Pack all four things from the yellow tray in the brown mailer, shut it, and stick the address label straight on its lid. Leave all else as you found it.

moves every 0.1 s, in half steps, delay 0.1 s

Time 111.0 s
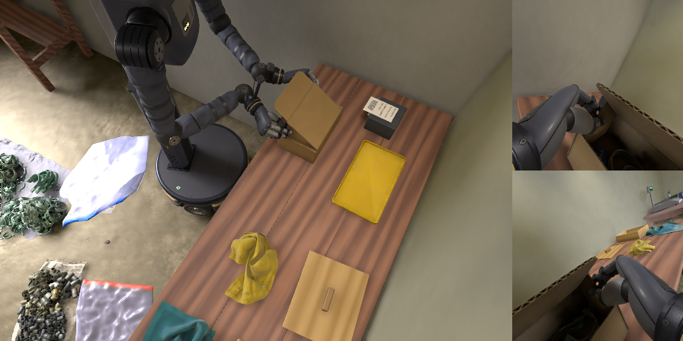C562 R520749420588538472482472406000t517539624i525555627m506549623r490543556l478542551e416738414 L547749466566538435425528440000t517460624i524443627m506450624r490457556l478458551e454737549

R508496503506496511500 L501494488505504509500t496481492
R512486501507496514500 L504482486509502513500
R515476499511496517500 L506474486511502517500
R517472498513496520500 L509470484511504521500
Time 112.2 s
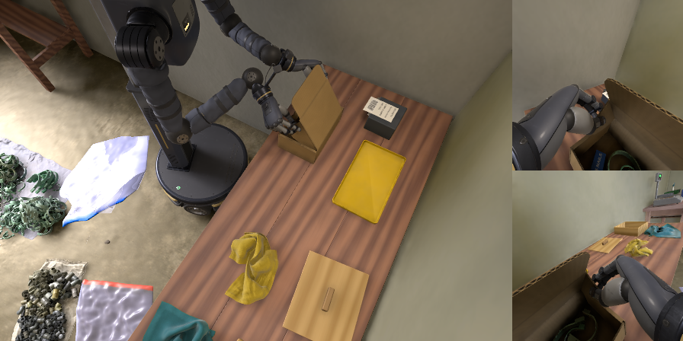C562 R525737417575563481488485402000t517538624i525555627m506549624r490543556l478542551e424738417 L553738463552563442419515443000t517460624i525443627m506449624r490457556l478458551e467733542

L497500495
Rt495519492i495484493m500500501
hold
hold
Rt498510497i499492497 Lt497491496i498508497m500501499
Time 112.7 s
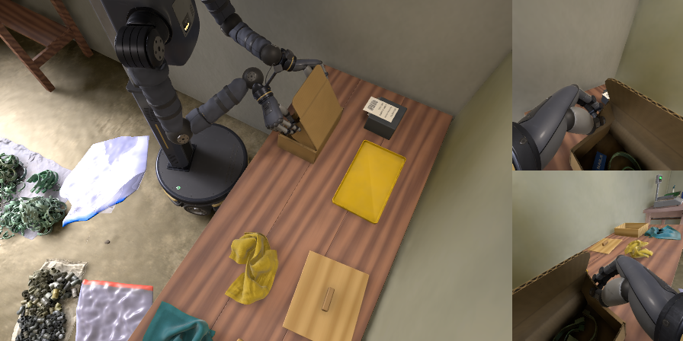C562 R525737416575563480488484402000t516538624i524555627m506550625r490543556l478542551e425738417 L553737463552564443419516444000t516460624i524443627m506449625r490457556l478458551e467733543

Rt501500500i501500500m500500499 Lt500499500i500499500m500499500
Rt501498500i501501500m500501499 Lt500501500i500498500m500498500
Rt500497500i500502500m500503499 Lt500503500i500497500m500497500
Rt499496500i499503500m500504500 Lt499504500i500498500m500496500
Rt499492500i499509499m500510500r500499502l500499501 Lt499508500i499494499m500491500r500501502l500501501
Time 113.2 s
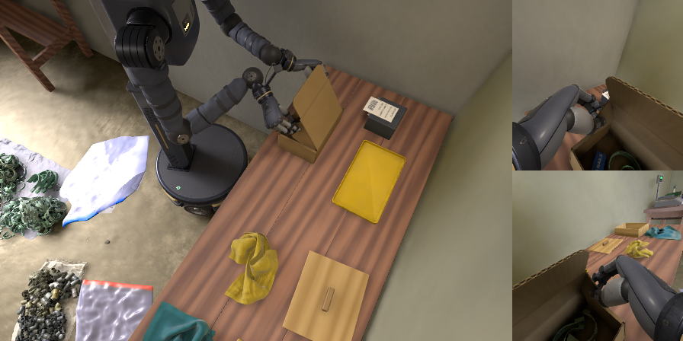C562 R525737417575564481488484402003t517537624i525558627m506552624r490543556l478542551e425738417 L553737462552563443418516444003t517461624i525439627m506446625r490457556l478458551e467733543

Rt499485500i500516498m500517501r500498506l501498505 Lt499515500i499485498m500481500r500500504l500500503
Rt499489500i500516497m500516501r500499505l500499504 Li500485498r500501504l500501503
Rt499493500i499507499r500499503l501498504 Li500493499m500490500r500502507l501502506
Ri499500500r500500502l500499504 Li500501500m500498500
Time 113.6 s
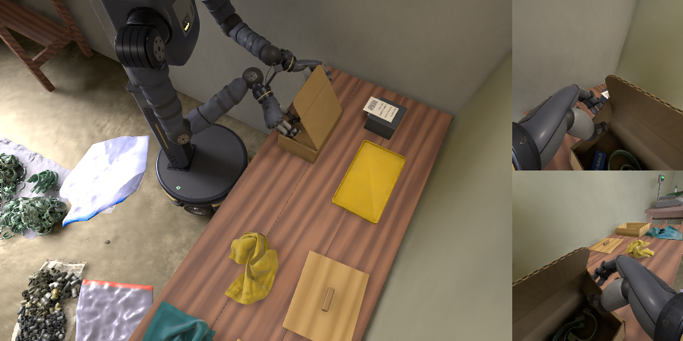C562 R525737417575564481489484402030t516524624i525572625m506567625r490541560l478540554e425738417 L553737462551564442418516445030t516474625i524427626m506430625r490458559l478459553e467733542

Ri499496501r500500502l501499504 Li500504500l500500503
Rr500500502l500501503 Li500503500r500500502l500500502
Rr500500502l501500502
Rr500500502l500500501 Lr500500501
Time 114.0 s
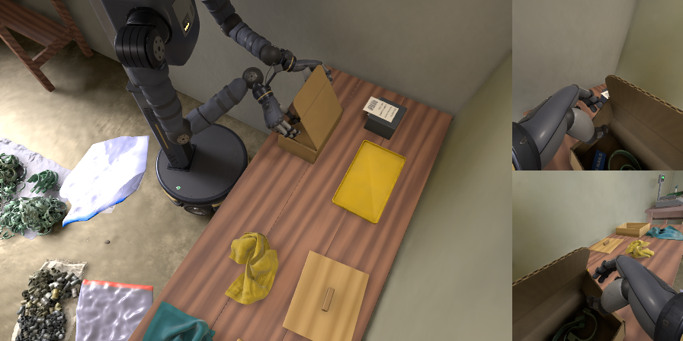C562 R525737417575564481489484402034t515522624i523571626m506571625r490541563l478539559e425738416 L553737462551564442418516445034t515478624i524428625m506428625r490460565l478460558e467733542

Rr500500502
Rr500500502
hold
R491494505t500492500i500508500m500508500 L496496502t500498500i500501500
R477482512499502503500t500483500i500517500m500517500 L490490507503502501500t500492498i499504499m500503499r500500499
R473476514496496509500t500483500i500517500m500517500 L484484513503504501500t500498500i500501500m501500500r499500500
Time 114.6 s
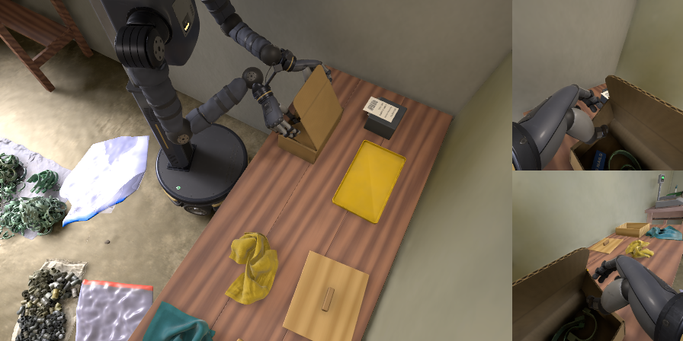C562 R525737417575564481489484402036t515521624i523572626m506572625r490541566l478539559e424738417 L552737462551564442418516445034t515477624i524429625m506428625r490460566l479461559e467733543

R481478508492486515500 L480480517504506498500t500492498i499504499m500504499r500500499l500500499
R490482498491478521500 L479478516504508495500t500502501i500501501m500502501r500500501l500500501
R497482490490474523500 L475476509508512494500t500497500i500502500m500502500r501500500l501500500
R501482486490472523500e510490454 L472474506510514493500t501491498i500505499m500504499r500500498l501500498e504494534
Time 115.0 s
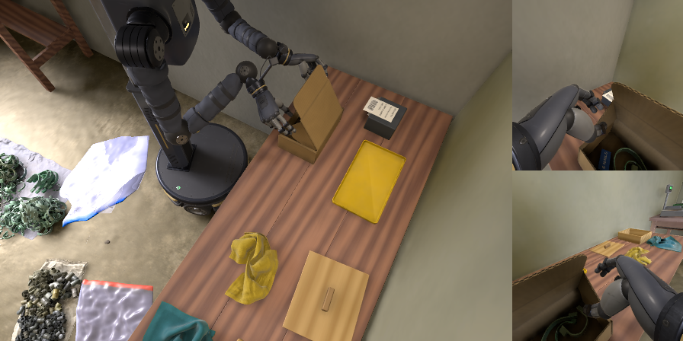C562 R520733419569571485500479402069t515505625i523589626m506589625r490541566l478539559e423738415 L548733465550565442416519449024t515471623i523432625m506431624r490460565l478461559e466733547

R501482486492472523500e513488452 L470474502509516491500t500502500i500499500m500500501r500500501l500501500e506492533
R503482485492472523500 L469474501510516488500m500500501r499500501l500500501e503494528
R507482483492472523500 L468476499511516490500t499508502e501494524
R509484482493472522500 L468476494511516490500l500500501e504494520
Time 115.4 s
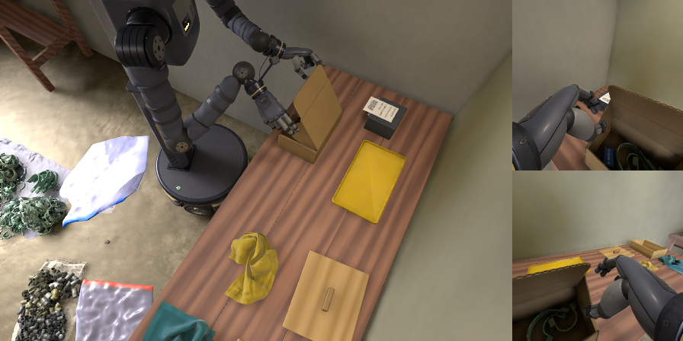C562 R520729416557582493526474407070t515504624i523589626m506589625r490541566l478539559e426736405 L542727466548565441413529461023t515471623i523433625m506432625r490460566l479461559e467732554

R511486483493470522500 L470476491510514488500e505492518
R513488482492470520500 L472476490510514488500e507492514
R515490481494470519500 L474476489512516489500
R516492483495470521500 L474476484511516490500
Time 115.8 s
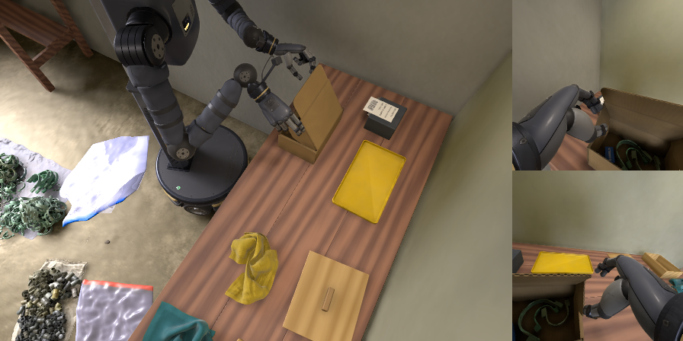C562 R522726413544590500550475417070t515504624i523589626m506589625r490541566l478539559e430731396 L535722464547566441412539474028t515475625i523431625m506432626r490460566l478461560e468730558

R518492483495470521500 L477476483510514488500
R521496484497470520500 L479478482511514487500
R523500483497468520500 L480478479512514489500
R524504485498468517500 L483480477511514490500
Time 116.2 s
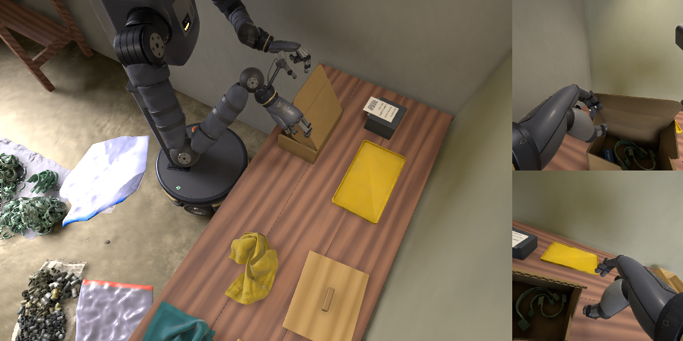C562 R526725409529596505571482432070t515504624i523589626m506589625r490541566l478539559e435726388 L529717461546567442413548488028t515475625i523431625m506432626r490460566l478461560e470729559

R525506487498468517500 L485480476510514488500
R526508489498468517500 L485478476511514487500
R528510492499468516500 L487480475512514489500
R526512493499466516500 L489482474511514490500e530484493
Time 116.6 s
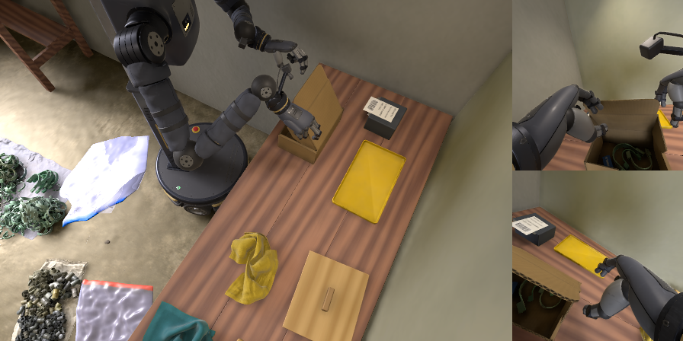C562 R531727406513599508588492453070t515504624i523589626m506589625r490541566l478539559e440721382 L526712456546568443418557501028t515475625i523431625m506432626r490460566l478461560e475727557

R526514493500466513500 L489484474510514488500
R527516495502466512500 L490484473511514487500
R525516496501466511500 L492482472512514489500
R526518498501464511500 L493484474512514489500
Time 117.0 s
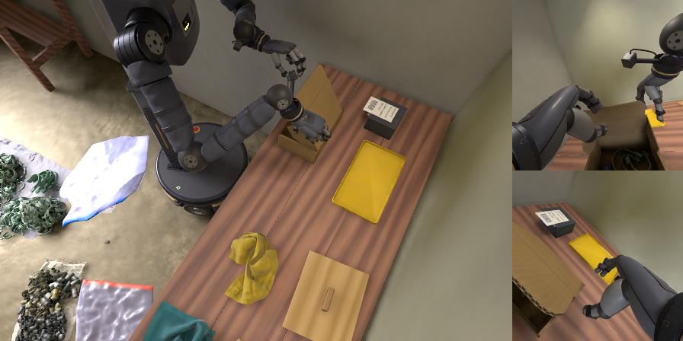C562 R536730405499599510597503477070t515504624i523589626m506589625r490541566l478539559e445716378 L523708450546569444424563515028t515475625i523431625m506432626r490460566l478461560e480724555

R527520499501464511500 L493486474511514487500
R527520499500464509500 L495486473511514487500
R525522500501464506500 L497488472512514489500
R523524501502464504500 L497490472511514490500
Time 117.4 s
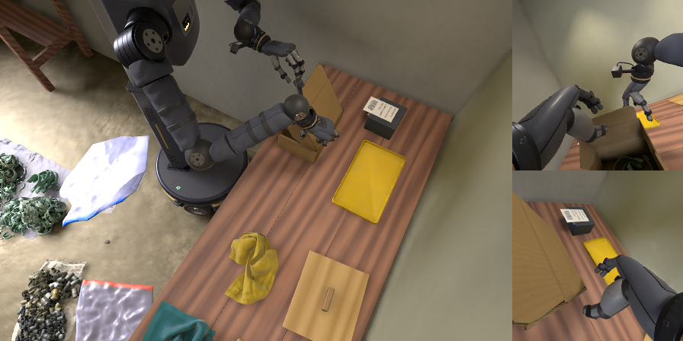C562 R541734404488599509599511505070t515504624i523589626m506589625r490541566l478539559e451712378 L522705444547570446433568529028t515475625i523431625m506432626r490460566l478461560e486721552

R525522500501464502500 L498488474510512488500
R523524501500464500500 L500492475511512487500e530476489
R522524504499464498500 L502496474512514489500
R522524502498464496500 L504502478511512490500
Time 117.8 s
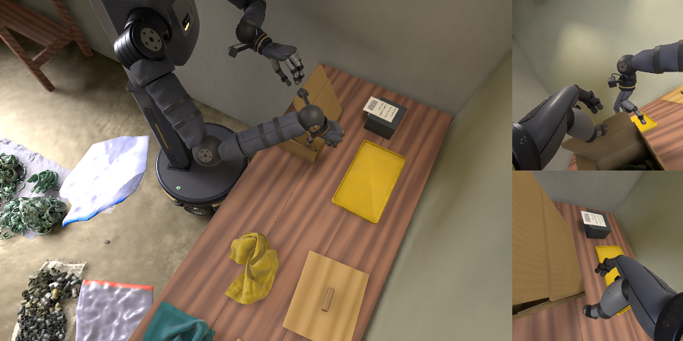C562 R547740405484599506594513532070t515504624i523589626m506589625r490541566l478539559e457709379 L522703438548570448442571541028t515475625i523431625m506432626r490460566l478461560e492716549

R520526503497464495500 L507508483509510491500
R515526503496464493500 L509516486504508491500
R513526502494464489500 L512522489500504491500
R507530505494468489500 L513528491496500493500
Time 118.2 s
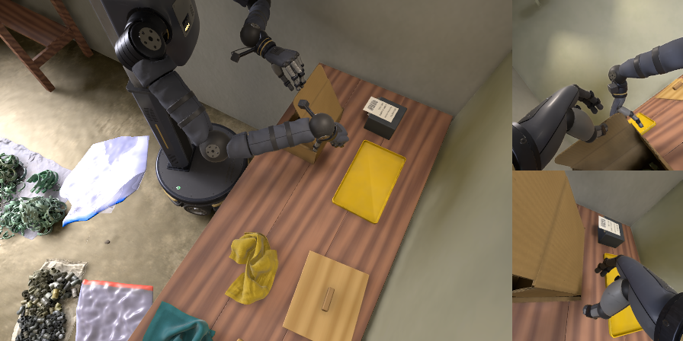C562 R551745405486599500581511557070t515504624i523589626m506589625r490541566l478539559e462708382 L523705433549570448451571550028t515475625i523431625m506432626r490460566l478461560e495713548

R499536507495476491500 L513528491493500495500
R494540506496484493500 L511526492494500497500
R489542506 L511520494495500496500
R491532505 L507514496
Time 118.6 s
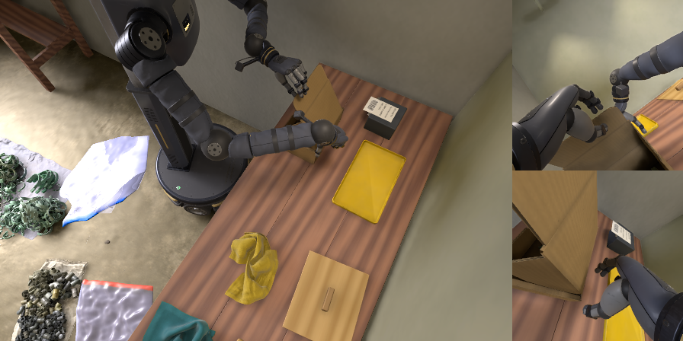C562 R552753406494600494570509571070t515504624i523589626m506589625r490541566l478539559e462709383 L526711431552566446454575548028t515475625i523431625m506432626r490460566l478461560e491717548

R496516502
R500502500
hold
hold
hold
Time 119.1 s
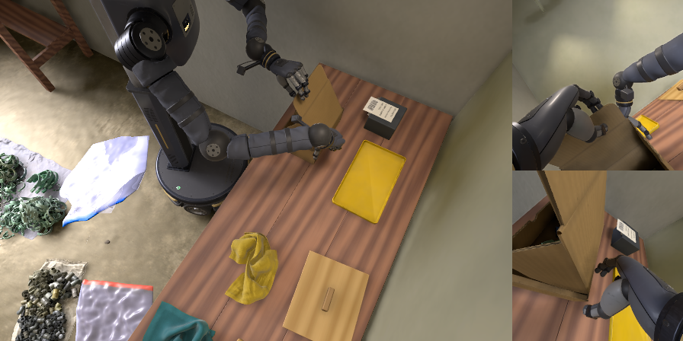C562 R551758406494600494569509572070t515504624i523589626m506589625r490541566l478539559e461711384 L527713431553565445455576547028t515475625i523431625m506432626r490460566l478461560e490718548

Lt500494500i500504500m500505500
Li500505500
Lt500494500i500505500m500506500
Lt500495500i500505500m500506500
Lt500495500i500505500m500506500
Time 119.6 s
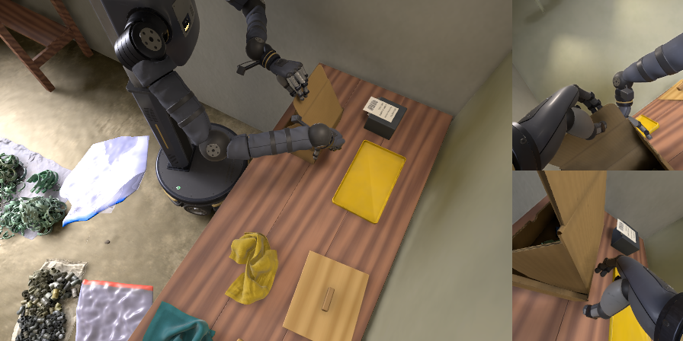C562 R551757406494600494569509572070t515504624i523589626m506589625r490541566l478539559e461711384 L527713431553565445455576547017t515469625i523436625m506438626r490460566l478461560e490718548

Lt500495500i500505500m500506500
Lt500495500i500505500m500506500
Lt500495500i500505500m500506500
Lt500495500i500506500m500506500
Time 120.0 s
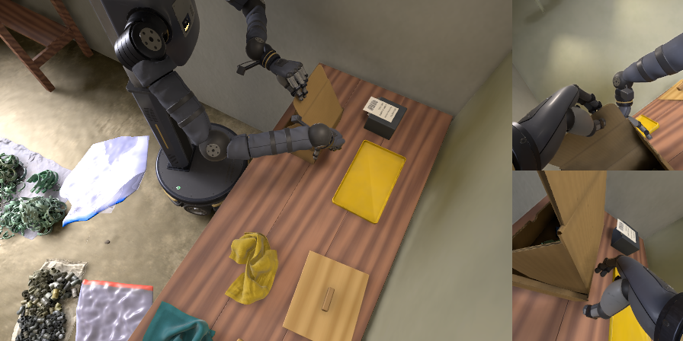C562 R551757406494600494569509572070t515504624i523589626m506589625r490541566l478539559e461711384 L527713431553565445455576547004t515463625i523442626m506445626r490460566l478461560e490718548

Lt500499500i500506500
Lt500496499i500502499m500502499
Lt501491497i499503498m500503498r500500498l501500498
Lt501486495i499504497m500504497r500500497
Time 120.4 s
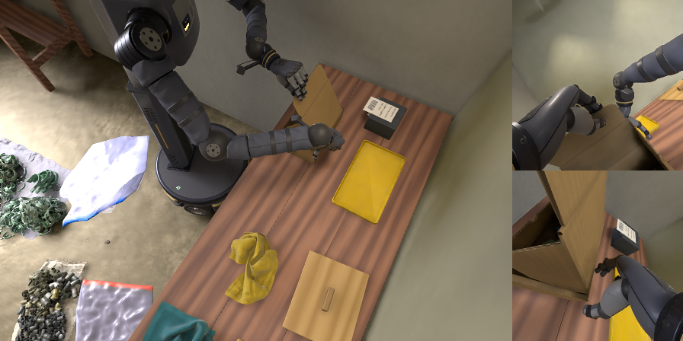C562 R551757406494600494569509571070t515504624i523589626m506589625r490541566l478539559e461711384 L527712431553565445455576547001t515463625i524445626m506448626r490460566l478461560e490718548

Li499505498l501500497
Lt501487496i499507498m499506497r500500497
Lr500500497l501499497
hold
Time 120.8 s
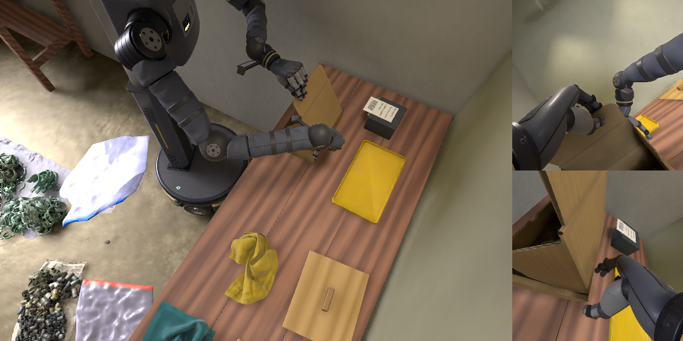C562 R551757406494600494569509572070t515504624i523589626m506589625r490541566l478539559e461711384 L527713431553565445455576547000t516460625i524445626m506448626r490460563l479461557e490718548

Lr500500497l500500498
Ll500500498
R498500501 L498500501497500499500r500499497l500500498
R494500506 L493506504493500495500
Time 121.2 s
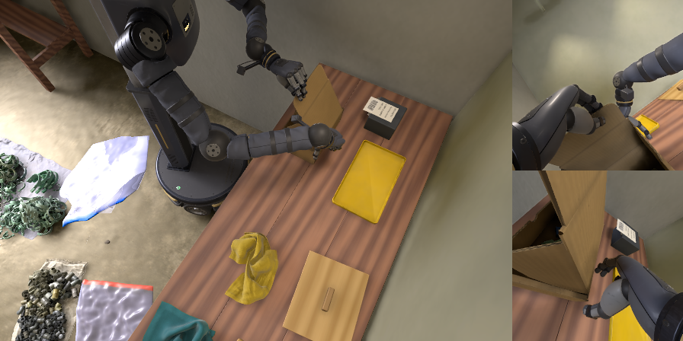C562 R551757406494600494569509572070t515504624i523589626m506589625r490541566l478539559e461711384 L527713431553564445455576546000t516461625i524445626m506448626r490460560l479460554e490718548

R487500509 L487514509489500488500r500499498l500499498e465526514
L481522515482500483500e441540517
R496498502 L479530516477498478500i498507497r500499498e418550516
L481538515476498476500e424544511
